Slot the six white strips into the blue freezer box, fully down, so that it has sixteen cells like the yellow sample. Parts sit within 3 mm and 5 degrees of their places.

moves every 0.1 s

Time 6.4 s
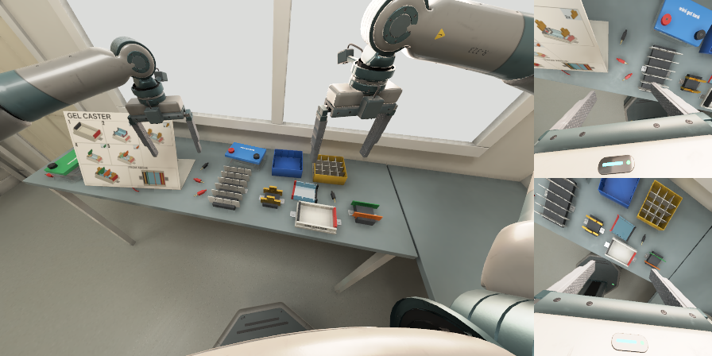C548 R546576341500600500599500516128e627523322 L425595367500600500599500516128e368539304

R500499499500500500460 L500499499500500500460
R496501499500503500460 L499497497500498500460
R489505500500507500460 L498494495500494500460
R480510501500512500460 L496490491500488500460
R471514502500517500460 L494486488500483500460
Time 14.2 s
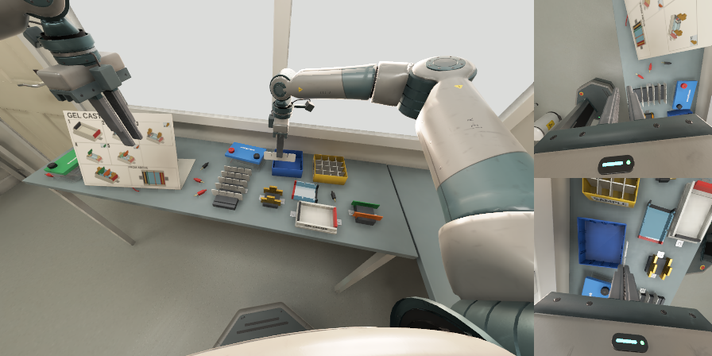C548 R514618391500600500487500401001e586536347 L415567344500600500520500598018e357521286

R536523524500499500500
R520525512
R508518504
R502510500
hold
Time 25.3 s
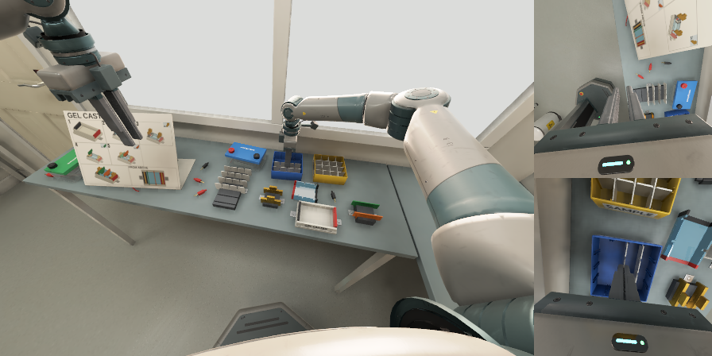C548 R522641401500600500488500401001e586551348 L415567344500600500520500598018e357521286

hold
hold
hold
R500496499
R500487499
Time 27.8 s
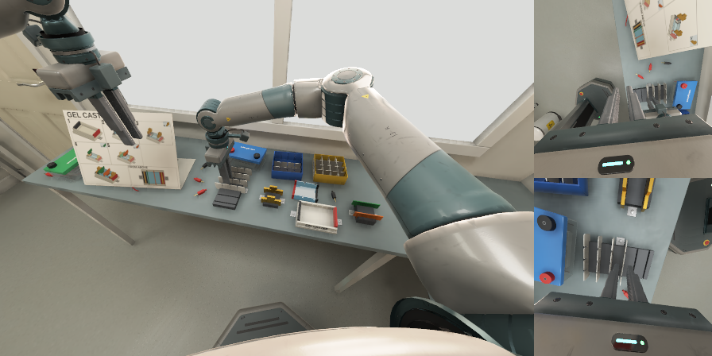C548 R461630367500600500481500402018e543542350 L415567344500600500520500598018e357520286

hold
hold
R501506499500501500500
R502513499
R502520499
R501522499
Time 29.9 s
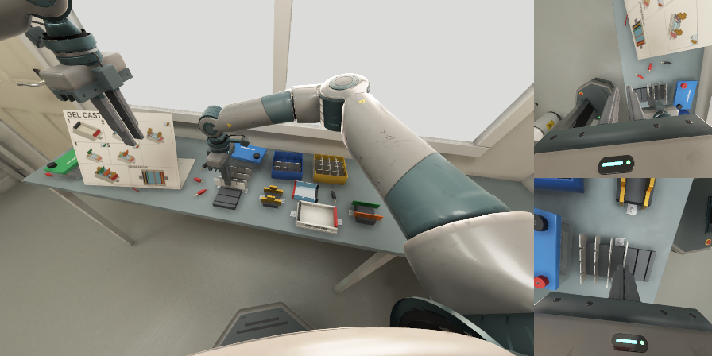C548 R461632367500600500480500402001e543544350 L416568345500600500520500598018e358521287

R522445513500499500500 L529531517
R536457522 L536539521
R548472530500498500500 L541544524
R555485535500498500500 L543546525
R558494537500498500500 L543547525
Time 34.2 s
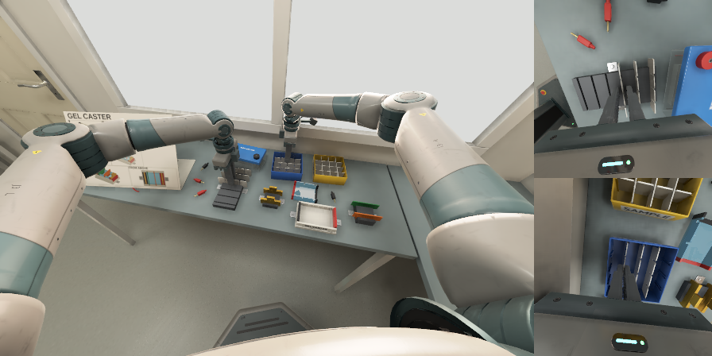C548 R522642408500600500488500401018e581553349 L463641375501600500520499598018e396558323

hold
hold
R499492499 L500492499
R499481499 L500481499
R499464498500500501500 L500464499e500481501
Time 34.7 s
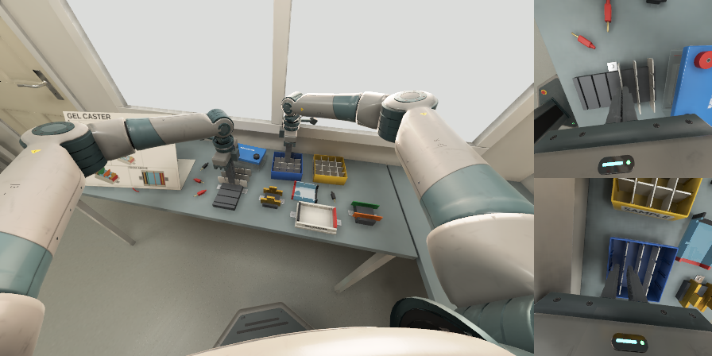C548 R522640408500600500488500401018e581552349 L463639375501600500520500598001e396557323

R499448495501499502500 L500448498501500499500e496472500
R497443490503497507500 L503440496502501495500e489469495
R493450483506494512500e537479488 L506441492504503489500
R490462478508491517500 L510451489505505483500
R488473475509490520500 L511464487506506479500
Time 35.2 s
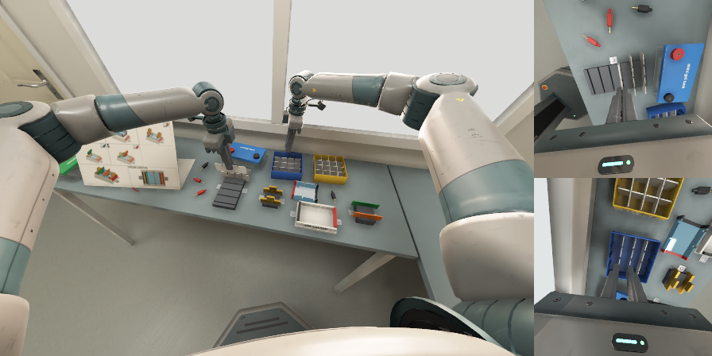C548 R520621404488599505494505400018e592542345 L464618373510599504522494597001e389546320

R487481473509489521500 L512476486507506477500
R487484473509489522500 L513483486507506477500
R487485472509489522500 L513485486508506476500
R488485472509489522500 L513484485508507476500
R488484472510489522500 L513484485508507476500
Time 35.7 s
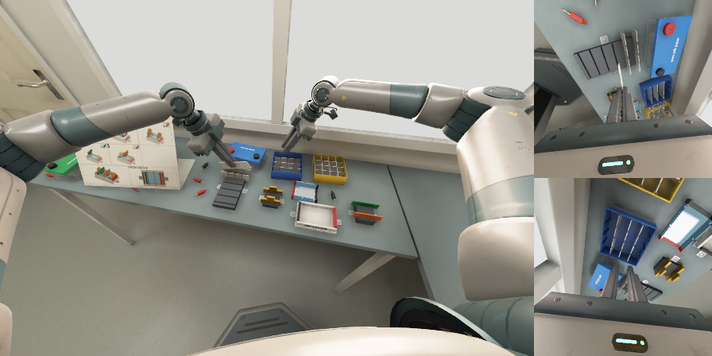C548 R515614394459590514506518402018e613547336 L470610368542590512526476594001e373554309

R488484471510489522500 L512484485507507476500
R488484471509489521500 L512484485507506476500
R488484471509489521500 L512484485508506476500
R488483471509489521500 L512484484508506476500
R489483471510489522500 L511483484508507476500
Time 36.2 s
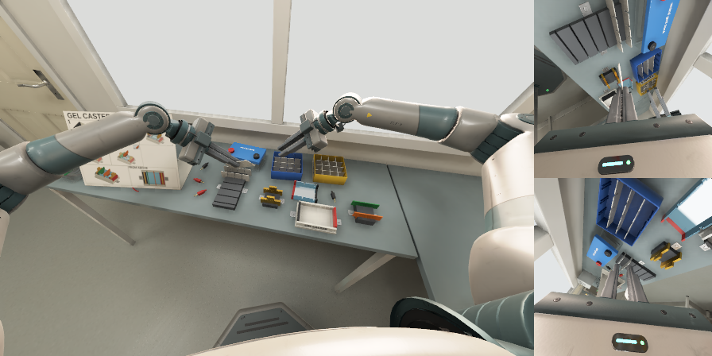C548 R511608383432572516513533407018e628555326 L475604362570570516523457588001e362566298

R489483470510489522500 L510483484508507476500
R490483470509489522500 L510482484508507476500
R490483470509489522500 L510482483507506476500
R490482470509489522500 L510482484507506476500
R491482470510489522500 L509482484508506476500e502543479
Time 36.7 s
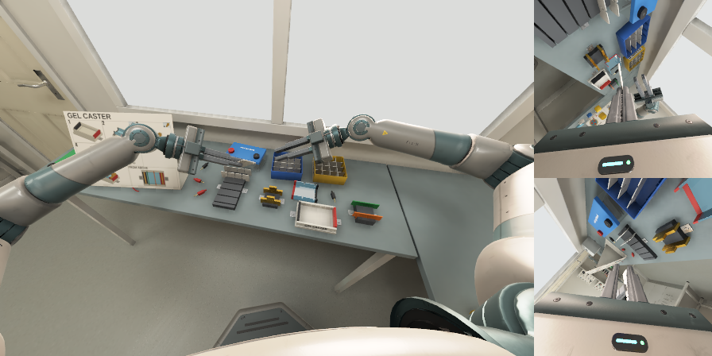C548 R506601371412546512514549414018e637567316 L479597356590542514514442580001e358582288

R491482469510489522500 L509482483508506476500
R492482469510489521500 L508482483508506476500
R492482469510489522500 L508482483507507477500
R489481469510489521500 L507484485507506480500
R484482470510489521500 L505487488505505484500
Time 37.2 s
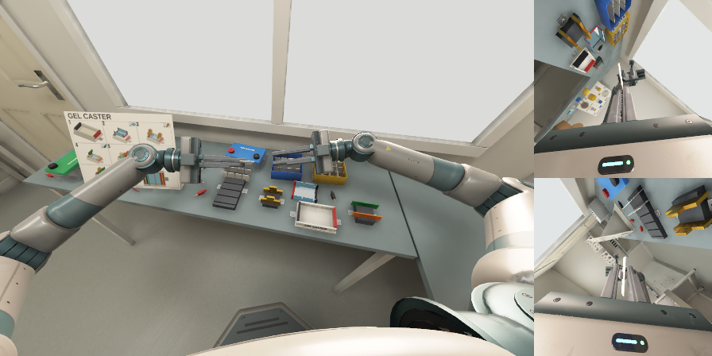C548 R503595359401517502510564424018e638585308 L482590350599510509501431573001e362600281

R479485474508491518500e482542497 L503491491504503489500
R475490481506494513500e480531504
R478493488e483519507
R485496494e489510506 L500498499
L500499499500500499500
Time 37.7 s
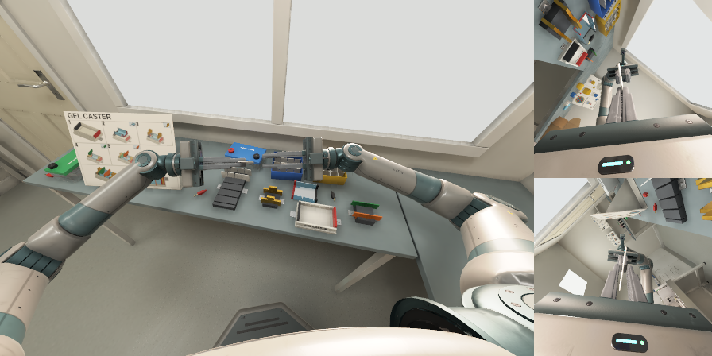C548 R495591352400500494504571430018e632596308 L483588348600500506496429570001e365606278

hold
hold
hold
hold
R490500498
R481500497
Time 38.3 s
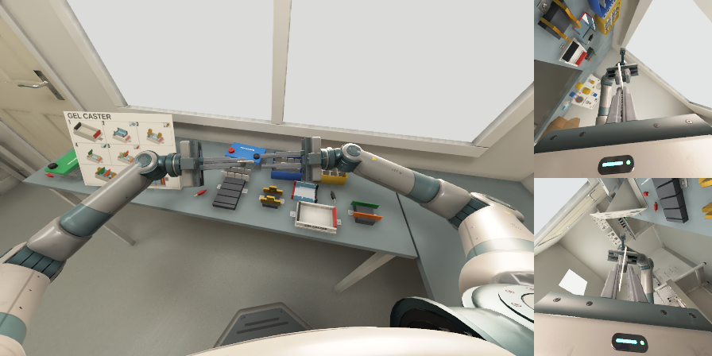C548 R494591352400500494504571430018e631597308 L483588348600500506495429570001e365607278

R474500496500499500500
R475499497
R482499497
hold
R497499498
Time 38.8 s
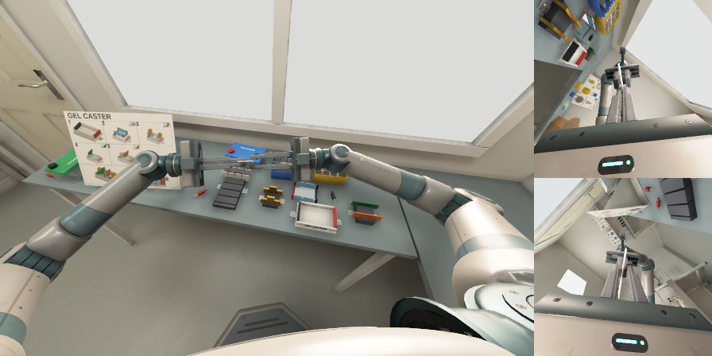C548 R486591351400500493505571430018e626598313 L483588348600500506495429570001e365607278

hold
hold
R499499499500500500482 L500499499
hold
R500499499
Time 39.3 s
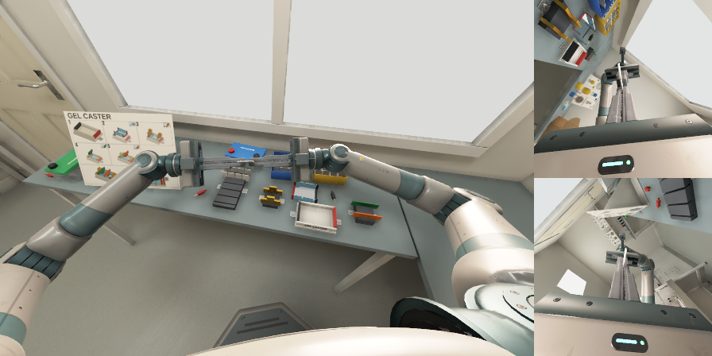C548 R485591351400500493505571429001e626598313 L483588348600500506495429570001e365607278

hold
L500499499500500500517
hold
L500499499
hold
R505500500500500499500 L494499498
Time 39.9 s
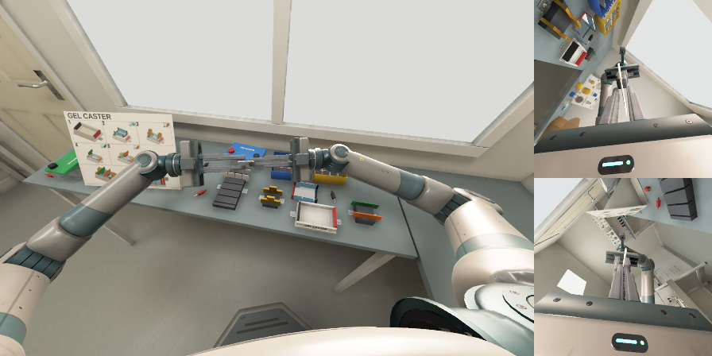C548 R485591351400500493505571429001e626598313 L483588348600500506495429571018e365607278

R516501502501500497500 L484499498
R524503507503498493500 L474502500499499504500
R526506513505496488500 L469507505497498509500
R524509520507494483500 L473513511495496515500
R521512524508494480500e501460521 L482517515494495519500
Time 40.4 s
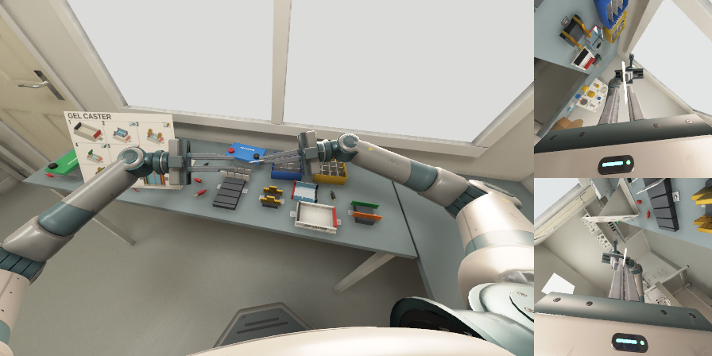C548 R494593356402514489518573434001e630591314 L474591350599510509501432573018e360601276

R520513525508494478500 L490519518493494521500
R520513525508493477500 L495519519493494523500
R520512525508493477500 L497519519493494523500e496456525
R519512525508493477500 L497519519493494523500
R519512525509493477500 L496519519493493523500
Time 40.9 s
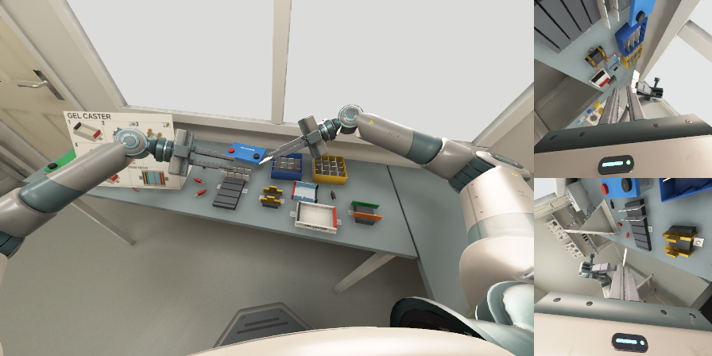C548 R502599366412545483546570445001e627576323 L472599358590541514514442580018e356585283

R520512526509493477500 L496519518493493523500
R520512526509493477500 L496519518493493523500
R521512526509494477500 L496518518493494523500
R520511526509494477500 L495518518493494523500
R521511526509494477500 L495517518493494523500
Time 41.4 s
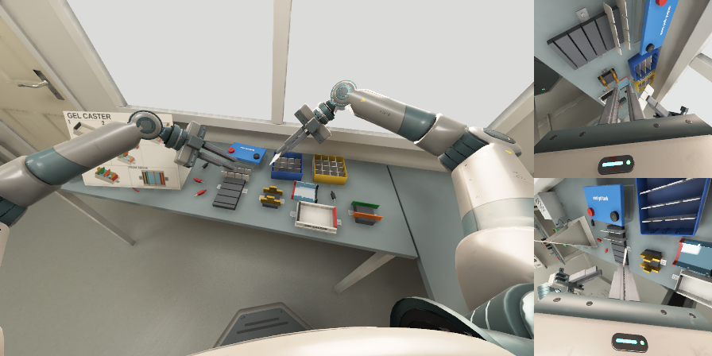C548 R510604377432572483571557459001e620565331 L470607366571568515523457587018e361571295

R521510526509493477500 L495517518493493523500
R522510527509493477500e471474521 L495517517493493523500
R522509527509493477500e470474520 L494517517493493523500
R522509527509493477500e471475518 L494516517493494523500
R522509527509493477500 L494516517493494523500e539474533
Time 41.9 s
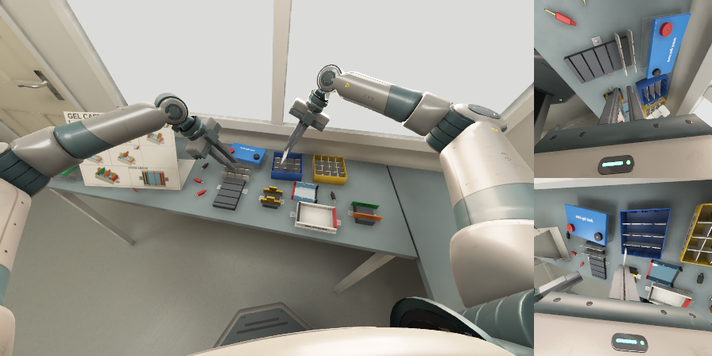C548 R518609388460591488589536473001e609555339 L468614373545588512526475593018e372560308

R522509527508494477500 L494516516493494523500e542476532
R522508528509494477500 L494514516493494523500e547477532
R522510528509493477500 L493515516493494523500
R521518526508493479500 L493517516494494523500
R518530523507494482500 L494521515494494522500
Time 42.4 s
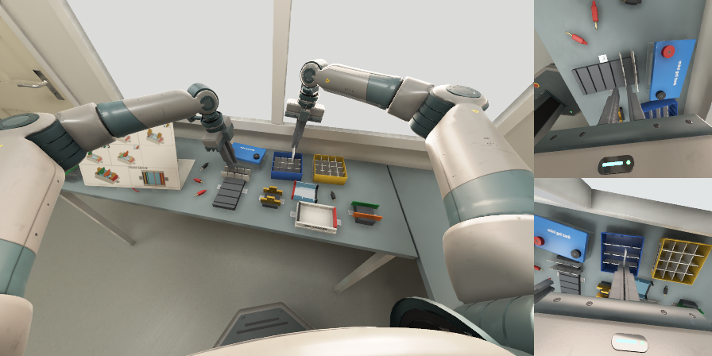C548 R527614400490599496598509485001e598548344 L465622380514599504523493597018e389552320

R513537516506496486500 L495524512495495518500
R508536509 L496525508497496513500
R504526503 L497521503
L498513500
L499505499500500501500
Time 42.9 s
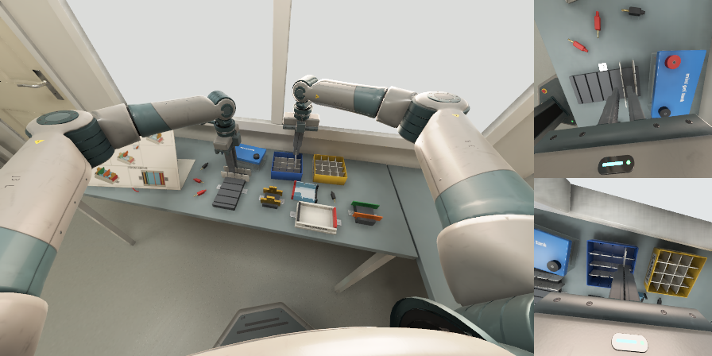C548 R530626403500600500599500488001e593552345 L464630383500600500520500598018e401553325

hold
hold
hold
R499507499 L500506499
R499514498 L500513499
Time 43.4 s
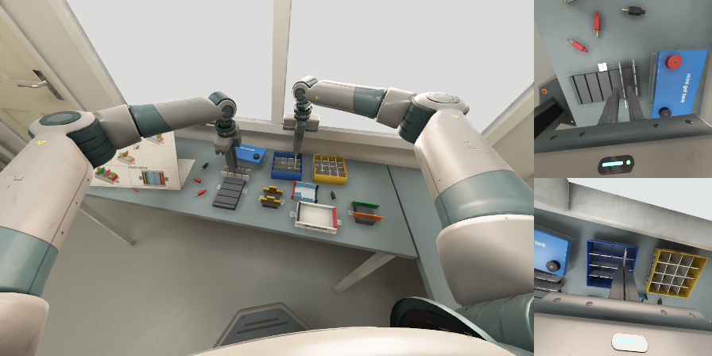C548 R530627403500600500599500488001e593552346 L464631383500600500520500598018e402554325

R499521498 L500520499
R499523499 L500523500
R499524499 L500521500
R499524499 L500517499e503509500
R499522499500500500500 L500511498
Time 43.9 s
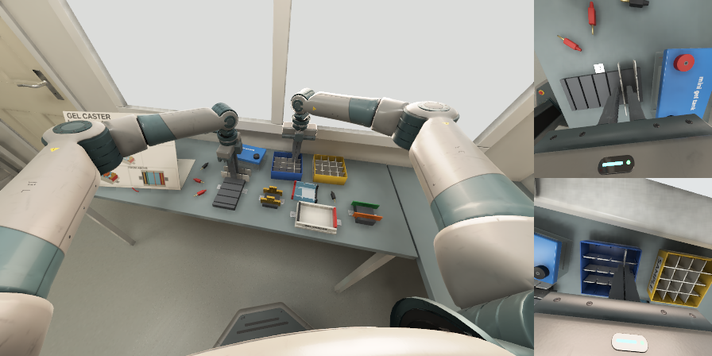C548 R530637403500600500599500488001e592557346 L464640383500600500520500598018e403559325

R500520498
R500513499
R500507499
L499499499
hold
hold
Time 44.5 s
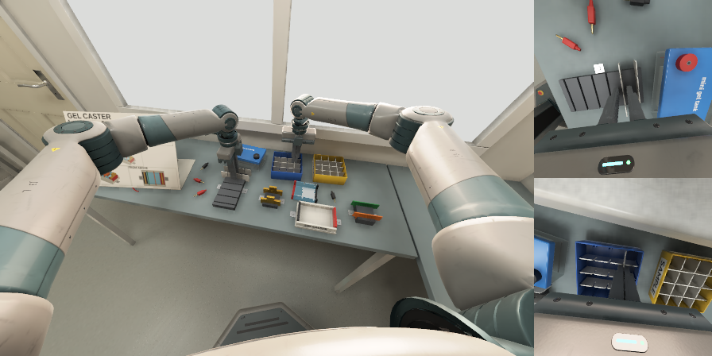C548 R530641404500600500599500488001e592560346 L464641383500600500520500598018e403559326

hold
hold
L499499500
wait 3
R500502499500500500517 L500500500500500500482
hold
R500501499
